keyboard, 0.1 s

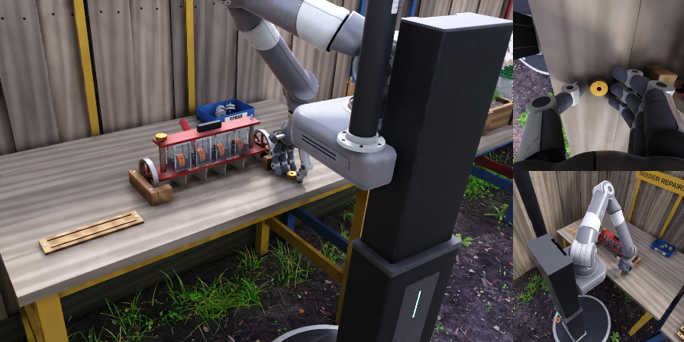R 144 696 1300, 0 100 0, -56 0 83, 44, tips 0 -35 176, 30 32 178, 0 32 178, -30 32 178. Base. Camera 719, 2 47 88, 100 -4 0

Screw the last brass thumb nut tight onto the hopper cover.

> x6 thumb 0 4 0 index 0 -3 0 middle 0 -4 0 ring 0 -4 0
